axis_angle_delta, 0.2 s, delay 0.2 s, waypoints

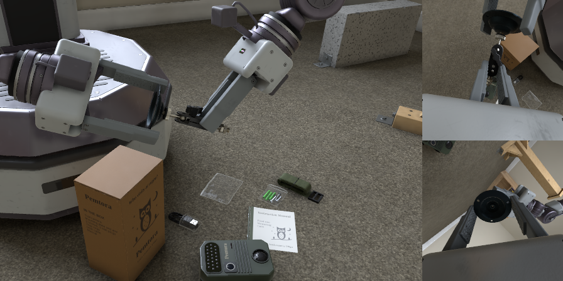R 447 82 330, 36 88 -31, -73 47 49, 69. L 471 138 304, -1 -68 -74, -93 29 -25, 19. Camera 873 -87 580, -72 43 -54, 49 87 5

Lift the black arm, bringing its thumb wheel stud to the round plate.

right position: 0.1 0.2 0.0; rotation: 0.35 0.88 -0.31 56.1; gripper: 6.2
left position: 0.0 -0.1 0.1; rotation: -0.25 0.08 0.96 0.2; gripper: 0.8
